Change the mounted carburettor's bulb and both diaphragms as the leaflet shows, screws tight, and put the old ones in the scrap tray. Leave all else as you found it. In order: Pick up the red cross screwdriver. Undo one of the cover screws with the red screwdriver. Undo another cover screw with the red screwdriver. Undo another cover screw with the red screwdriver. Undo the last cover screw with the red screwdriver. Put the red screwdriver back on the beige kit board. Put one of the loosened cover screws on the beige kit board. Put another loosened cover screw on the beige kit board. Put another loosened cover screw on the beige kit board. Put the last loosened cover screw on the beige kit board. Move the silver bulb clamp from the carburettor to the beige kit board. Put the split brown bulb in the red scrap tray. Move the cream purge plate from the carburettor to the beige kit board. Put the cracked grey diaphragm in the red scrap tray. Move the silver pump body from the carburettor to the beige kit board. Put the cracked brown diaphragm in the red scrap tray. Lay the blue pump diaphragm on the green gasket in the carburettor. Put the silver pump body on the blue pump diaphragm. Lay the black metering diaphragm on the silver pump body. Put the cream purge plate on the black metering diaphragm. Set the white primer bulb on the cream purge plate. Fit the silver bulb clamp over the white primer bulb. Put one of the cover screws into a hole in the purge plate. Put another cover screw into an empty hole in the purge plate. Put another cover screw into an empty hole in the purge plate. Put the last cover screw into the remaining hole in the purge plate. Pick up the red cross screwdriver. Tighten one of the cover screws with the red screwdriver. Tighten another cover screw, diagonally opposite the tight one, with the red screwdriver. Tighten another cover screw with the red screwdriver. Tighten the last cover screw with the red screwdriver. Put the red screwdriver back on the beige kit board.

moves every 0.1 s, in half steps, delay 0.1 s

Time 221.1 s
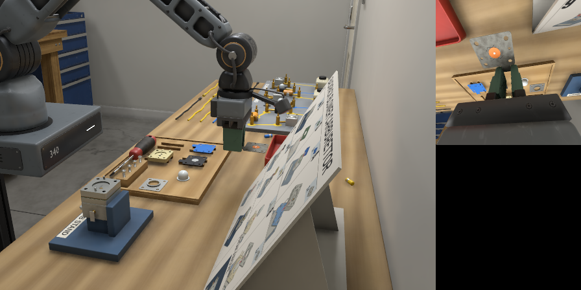C521 R512583456500600500478500403013e440491469

R600522576
R598522573
R593522569
R576524556
R557526543
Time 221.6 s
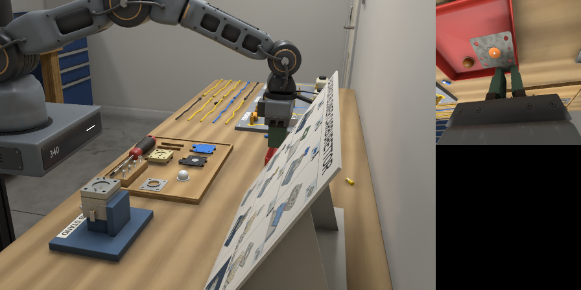C521 R536588475500600500478500403013e454516478

R534536525
R514546510
R503546500
R502538499
R500522497
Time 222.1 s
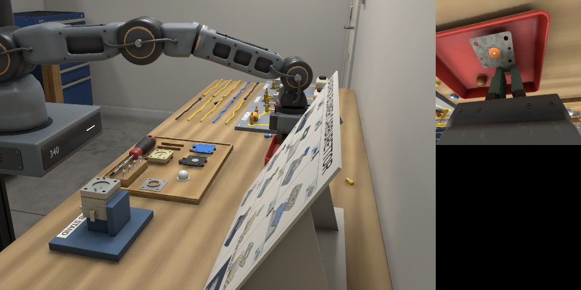C521 R540598479500600500478500403013e457532479

hold
R500500500
hold
hold
R499500498500502500510
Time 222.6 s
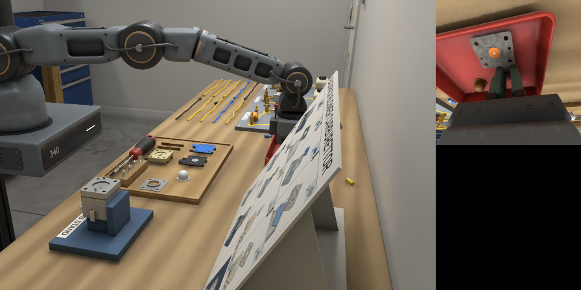C521 R540600479500600500478500403013e457532479

hold
R500500500500500500500
hold
hold
hold
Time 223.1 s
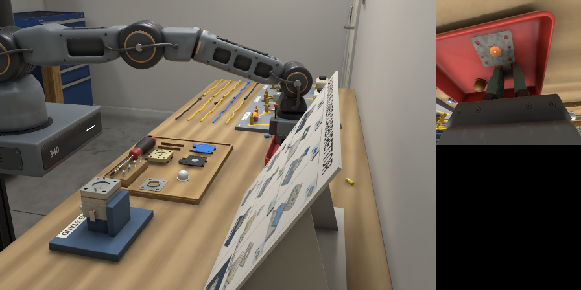C521 R540600479500600500477500403023e457532479

hold
hold
R500486500500500500538
R500470500
R500450500
R498438497
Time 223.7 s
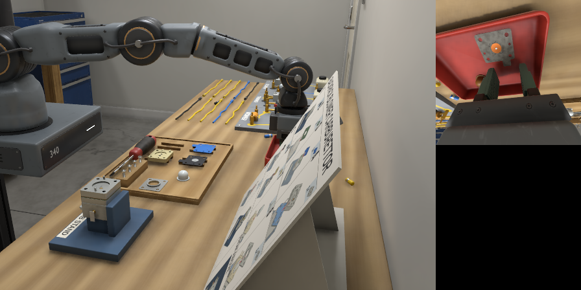C521 R540594479500600500477500403050e457529479

R480444482
R460458464
R434470444
R415480428
R406484419
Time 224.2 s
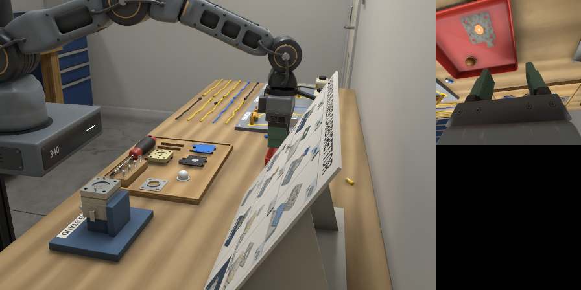C521 R528584468501600500477500403061e449504474

R404486419
R404486419
R405486420
R406486419
R406486419
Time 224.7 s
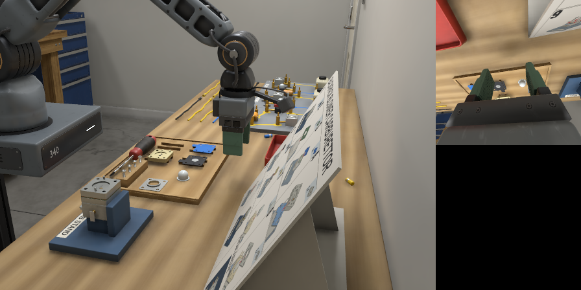C521 R504580446501600500477500403061e434485465

R406486419
R406486419
R406484419
R406484419
R404486416
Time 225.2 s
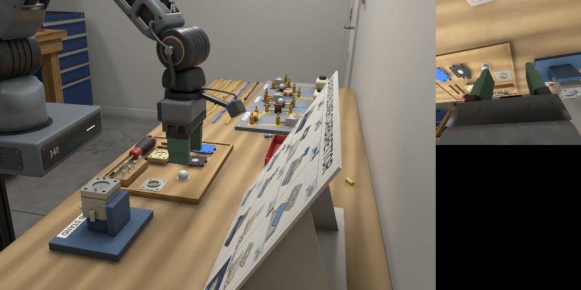C521 R479575424501600500477500403061e419476458

R404486416
R409486420
R414488423
R428494436
R443500450
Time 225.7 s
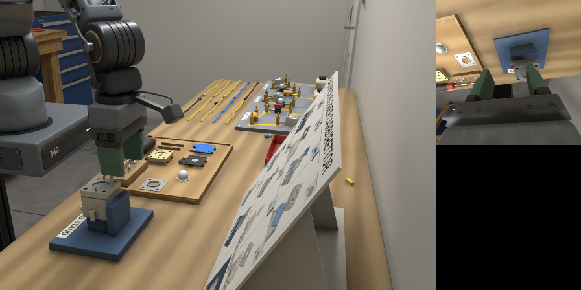C521 R456572404501600500477500403061e408472452

R466508470
R485514486
R498512497
hold
hold
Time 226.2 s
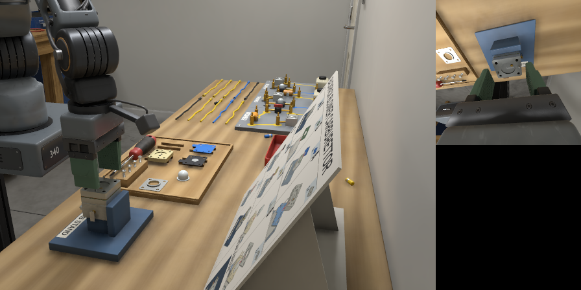C521 R452574400500600500477500403061e407473449

hold
R500510500
R501520502
R501526502
R501524502
R500514500
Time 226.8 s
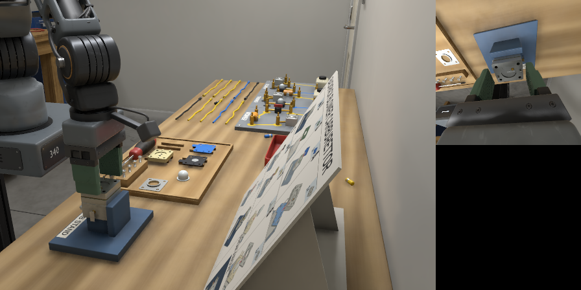C521 R452579400500600500477500403061e408474448

hold
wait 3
R500500500500502500496
hold
hold
hold
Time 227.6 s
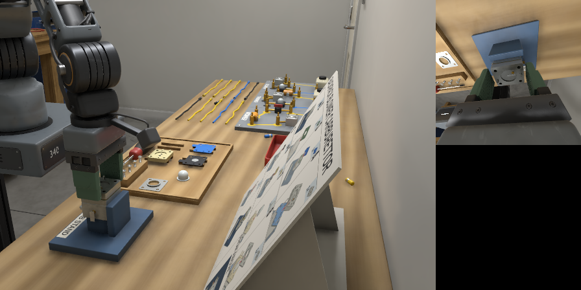C521 R452580400500600500476500403057e409474447

R500500500500498500496
hold
R500500500500500500496
hold
hold
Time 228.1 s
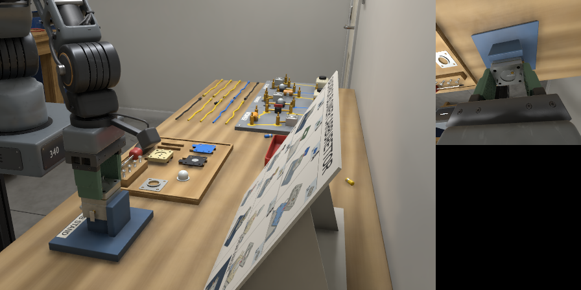C521 R452580400500600500477500403052e409474447

hold
R501500502500500500496
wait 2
R501486502
R501468502
R501446502
R502438510
R508458539
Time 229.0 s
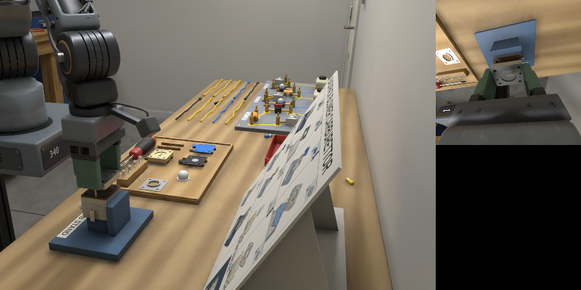C521 R452572400500600500477500403052e405471451

R515488573
R521512603
R526522621
R527528628
R525528626
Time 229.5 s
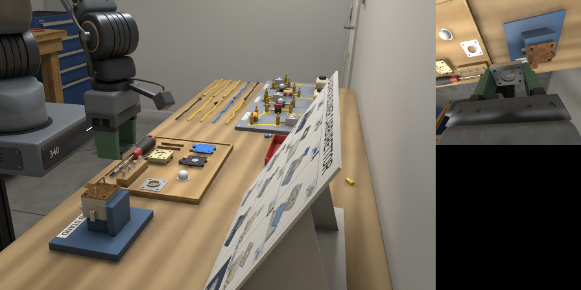C521 R457572424500600499477499403052e404467463

R525528626
R525526626
R525526626
R528528630
R528528630
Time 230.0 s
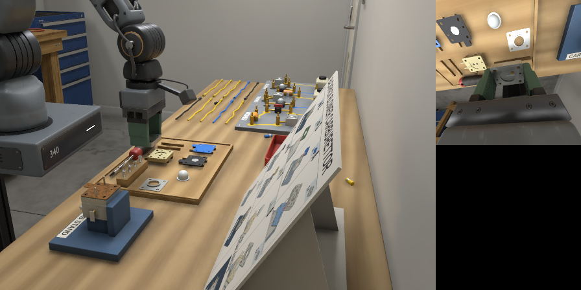C521 R463579457500600499477499403052e409467474

R527528628
R525526626
R525526615
R519526589
R514526561
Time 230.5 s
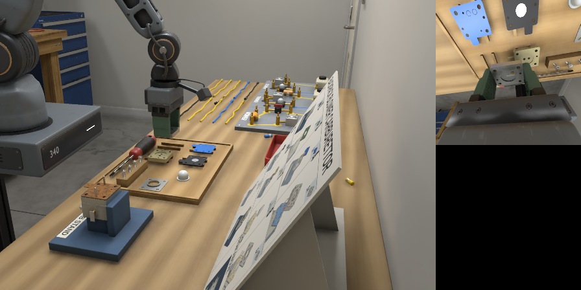C521 R469586489500600499477499403052e417470485

R509530533
R505534514
R501536502
R500530500
R500518500
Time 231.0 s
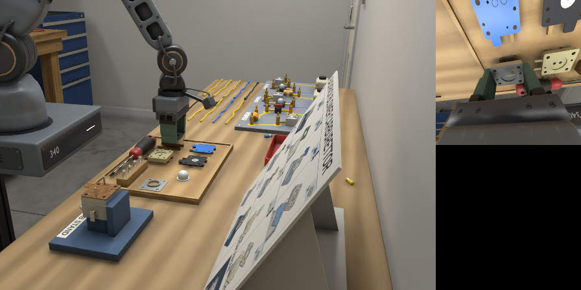C521 R470594495500600500477500403052e423475488

hold
hold
hold
R500500500500500500510
hold
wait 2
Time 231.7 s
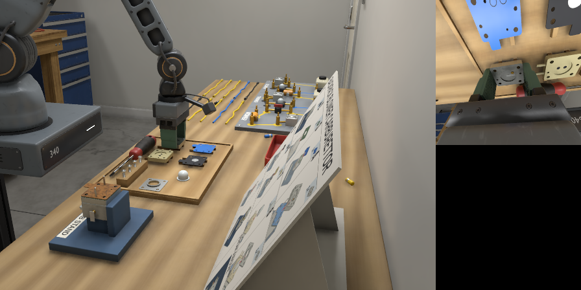C521 R470596495500600500477500403053e424475488

hold
hold
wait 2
R500486500
R499470496
R495458482
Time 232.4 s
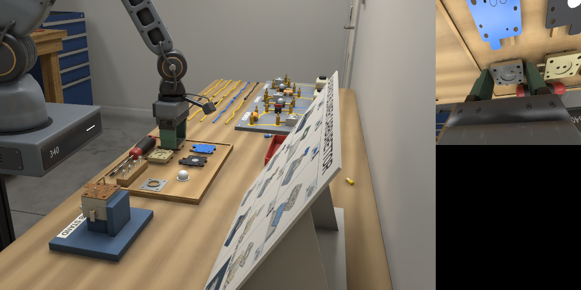C521 R470594495500600500477500403062e422474487

R488456462
R477462428
R466472397
R460478381
R460478377
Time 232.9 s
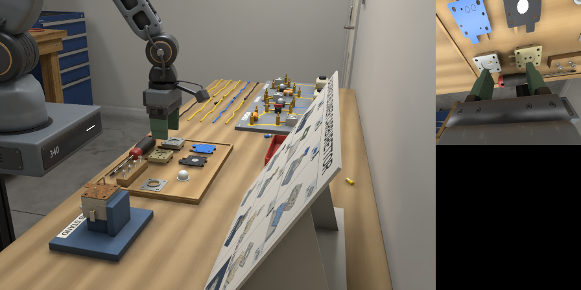C521 R465585478500600500477501403062e411467478

R458478378
R458478378
R460478377
R461478376
R459478372
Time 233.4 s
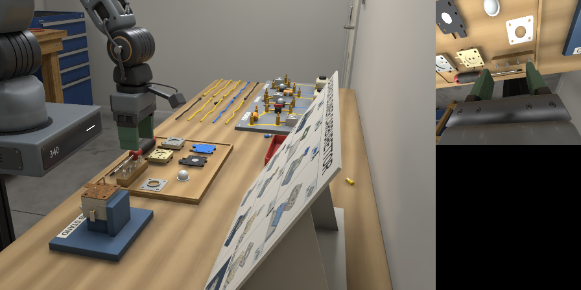C521 R455578446501600501477501403062e403465468

R458476371
R458478375
R461482383
R469488400
R475496420
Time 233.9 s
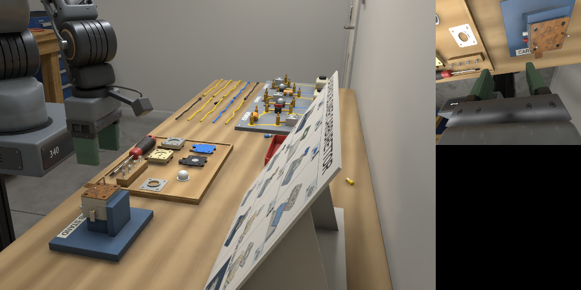C521 R445573414501600500477501403062e400467458

R485506452
R492514479500500500500
R498512494
hold
hold
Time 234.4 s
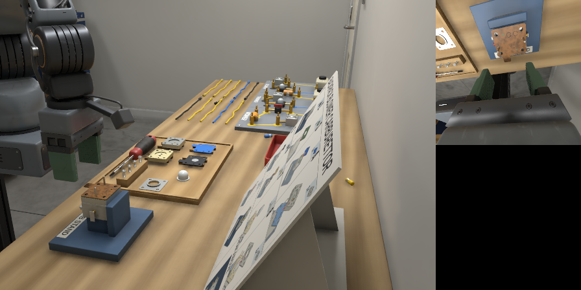C521 R442575405501600501477501403062e401469453

hold
R503514500500500500496
R502528499
R500534500
R498530501500500500496
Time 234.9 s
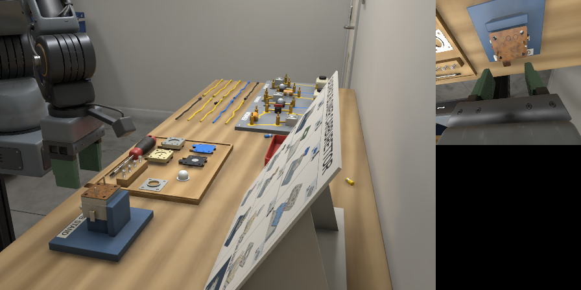C521 R442579405500600500477501403058e403470451

R500518500
R500506500500500500496
R500500500
R500500500500500500496
hold
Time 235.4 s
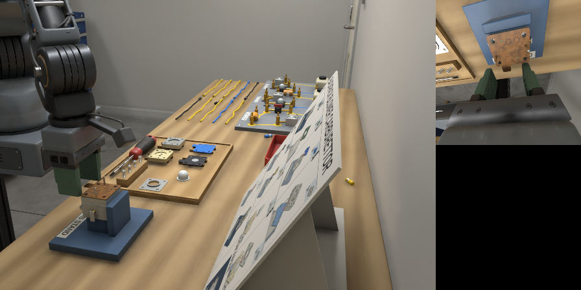C521 R442582405501600500477501403046e404471450

R500500500500500500496
hold
R500500500500500500496
hold
R500500500500500500494
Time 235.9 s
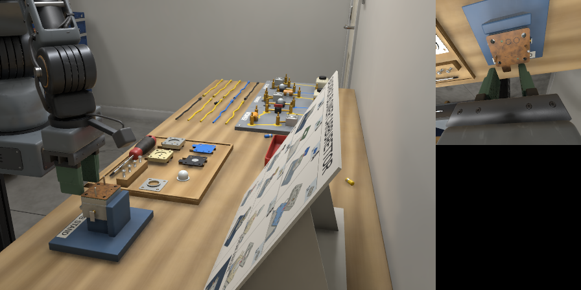C521 R442582405500600501477501403038e404471450

hold
R500500500500500500494
hold
R500498500500500500494
hold
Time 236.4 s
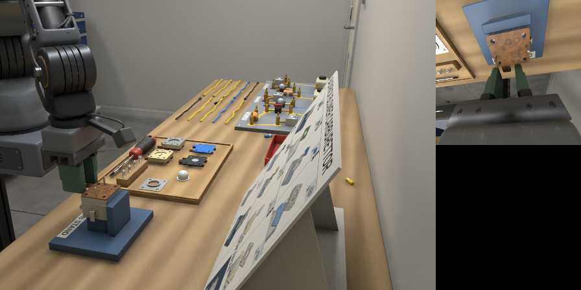C521 R442582405500600501477501403020e404471450

R500500500500500500494
hold
R500500500500500500495
hold
hold
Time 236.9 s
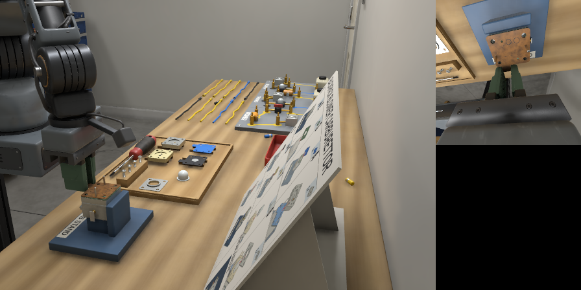C521 R442581405500600501477501403013e404471450

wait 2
R500486500
R500470500
R500448500
R505438504
R528454519
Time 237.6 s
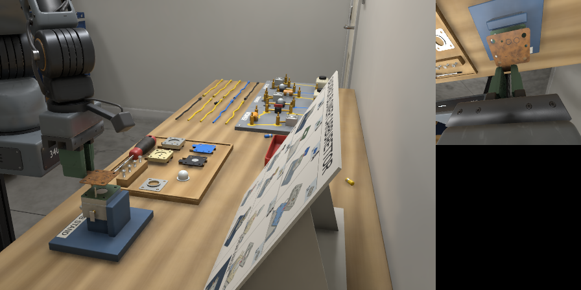C521 R442572405501600500477500403013e400468455

R555480540
R580502558
R597512571
R605516576
R605516576
